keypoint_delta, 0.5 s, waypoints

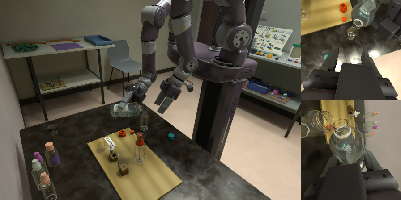R -97 451 713, -47 47 -75, -31 -88 -35, 62. L 59 419 707, -46 89 -7, -16 0 99, 62. Base. Camera 537, 2 48 88, 100 -4 0

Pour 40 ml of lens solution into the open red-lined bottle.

R500500500497493498502506504 L500500500500500500500500500 B500500500
